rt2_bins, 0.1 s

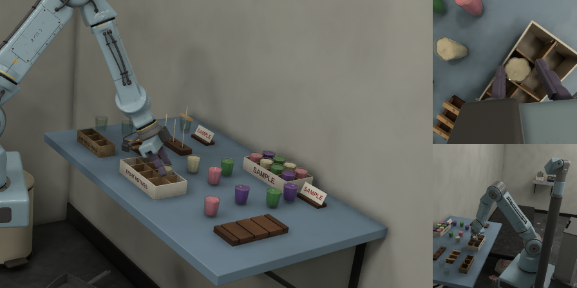R 550 -27 56, 48 -26 -84, -48 -88 0, 47. Base. Camera 20 -1760 806, 34 87 -35, 94 -32 11

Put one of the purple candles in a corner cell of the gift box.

0 128 128 132 128 128 128 88 128 128 128
